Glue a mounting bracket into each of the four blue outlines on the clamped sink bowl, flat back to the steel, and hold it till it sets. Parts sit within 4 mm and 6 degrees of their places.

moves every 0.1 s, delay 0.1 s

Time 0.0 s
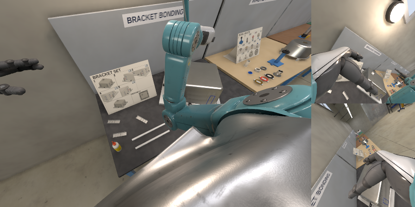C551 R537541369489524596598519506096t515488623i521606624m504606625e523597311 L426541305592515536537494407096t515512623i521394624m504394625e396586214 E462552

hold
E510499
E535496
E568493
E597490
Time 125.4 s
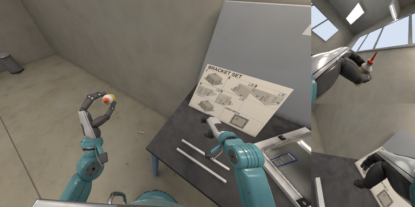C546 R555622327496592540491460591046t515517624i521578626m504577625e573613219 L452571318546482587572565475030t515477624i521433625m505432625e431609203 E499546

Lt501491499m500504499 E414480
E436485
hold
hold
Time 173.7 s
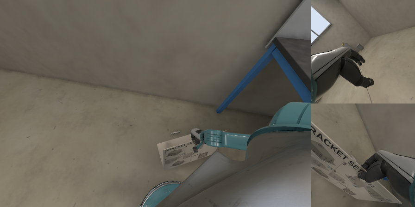C554 R562672299514596475478527594000t515540624i522551625m504553625e617580264 L385620200464592515583539460061t515491625i521416626m504416625e480585139 E465555

R500508501e498512493 L500509499e501506500
R500504501501500500500e497508491 L500505500
Re497504494
R500501500
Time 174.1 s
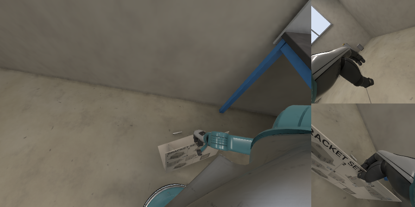C554 R564670297514596476478526594000t515540624i522551625m504553625e619577258 L386618197463592516582540460061t515491625i521416626m504416625e483581137 E465555

hold
hold
hold
R500503500
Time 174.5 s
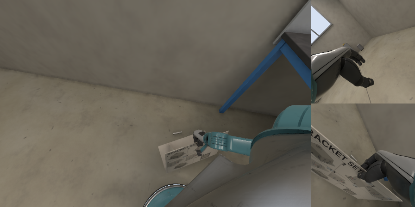C554 R564670297514596476478526594000t515540624i522551625m504553625e618578258 L386618197463592516582540460061t515491625i521416626m504416625e482581137 E465555

R500506500500501500500t506526488i498483492
R500511500
R500515500500502500500
R499519500500502500500t507526488i501485493
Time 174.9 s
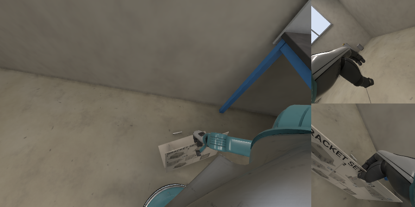C554 R564674297513596476479526594000t514540624i518552625m504553625e616581257 L386618197463592516583540460061t515491625i521416626m504416625e482581137 E465555

R500522500500502500500
R500525501500502500500
R499525502500502500500i498482491
R499524502
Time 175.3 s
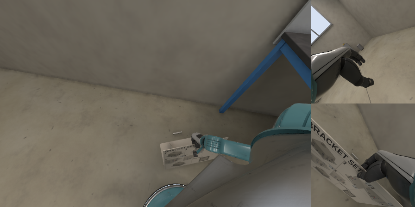C554 R564684297513596476482526595000t516540624i522552625m504552625e611587255 L386618197463592516583540460061t515491625i521416626m504416625e482581137 E465555

R499523503500501500500
R498522509
R497521516
R496516521
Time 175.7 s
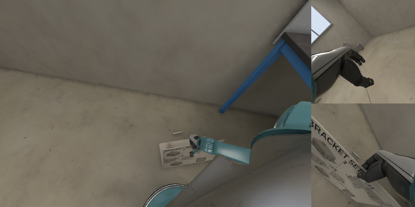C554 R563694301512596476483526595000t516540624i520552625m504552625e604593258 L386618197463592516583540460061t515491625i521416626m504416625e482581137 E465555

R495512522
R496511518
R497510513
R498508509
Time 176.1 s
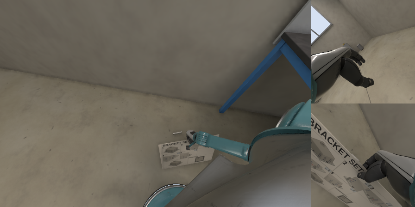C554 R561699310512596476483526595000t515540624i520552625m504553625e600597264 L386618197463592516583540460061t515491625i521416626m504416625e482581137 E465555

R499506505
hold
R500502498
hold
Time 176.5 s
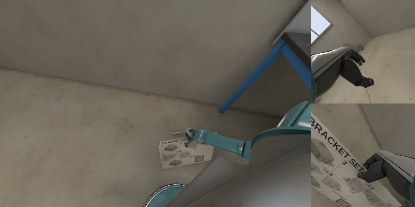C554 R560701313512596476483526595000t515541624i520552625m504553625e598597266 L386618197463592516583540460061t515491625i521416626m504416625e482581137 E465555

hold
R500501500500499500500
R500501502500497500500
R499501503500496500500
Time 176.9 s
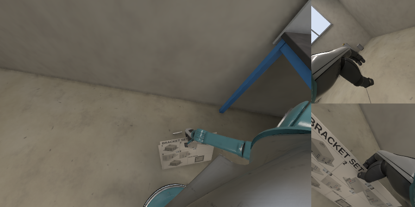C554 R560701313513596476482526595000t515540624i520552625m504553625e598597266 L386618197463592516583540460061t515491625i521416626m504416625e482581137 E465555

R499500504500497500500
hold
hold
hold
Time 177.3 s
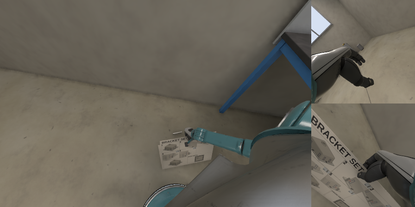C554 R560701314513596476479526594000t516540624i520552625m504553625e598597268 L386618197463592516583540460061t515491625i521416626m504416625e482581137 E465555

R500499502
R499498505
R496498517
R493499531
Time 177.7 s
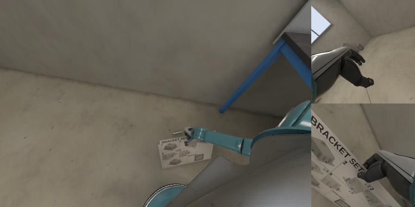C554 R559701317513596476479526594000t516540624i520552625m504553625e597598270 L386618197463592516583540460061t515491625i521416626m504416625e482581137 E465555

R488499553e480503541
R485499570
R484495578
R483490574
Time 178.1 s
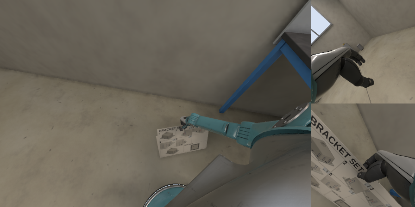C554 R554700344513596476479527594000t516540624i520552625m504553625e585598290 L386618197463592516583540460061t515491625i521416626m504416625e482581137 E465555

R486478559
R491468539
R496464520
R499467508
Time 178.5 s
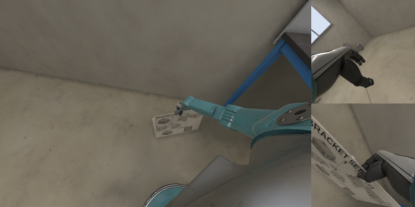C554 R549689363513596476479526594000t516540624i520552625m504552625e580594301 L386618197463592516582540460061t515491625i521416626m504416625e482581137 E465555

R500479501
hold
hold
hold
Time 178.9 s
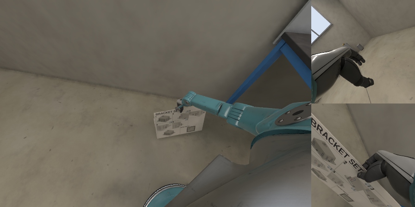C554 R550684363513596476479526594000t516540624i520552625m504552625e584593300 L386618197463592516583540460061t515491625i521416626m504416625e482581137 E465555

R500497498500499500500
R500495494
R501492488500498500500
R501489483500498500500
